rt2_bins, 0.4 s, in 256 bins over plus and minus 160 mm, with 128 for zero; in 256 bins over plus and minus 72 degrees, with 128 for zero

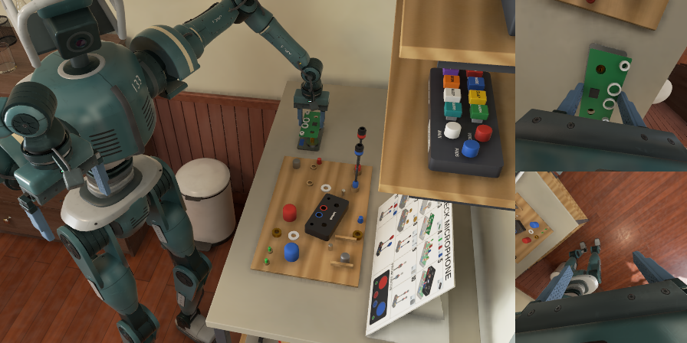R 321 -264 534, 0 0 -100, 0 -100 0, 110. L 221 640 64, 0 0 -100, -92 -40 0, 61. Base. Camera 931 -518 1152, -46 55 -69, 80 59 -6

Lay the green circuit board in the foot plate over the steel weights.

0 128 128 128 128 128 128 0 128 128 121 128 128 128 132 128 128 128
